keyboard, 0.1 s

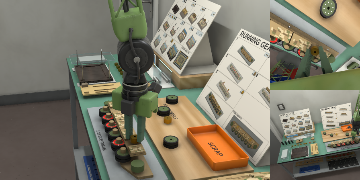R 2 521 897, 0 100 0, 87 0 -49, 24. Base. Camera 580, 0 39 92, 100 0 0

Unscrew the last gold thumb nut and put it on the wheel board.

> q9 x24
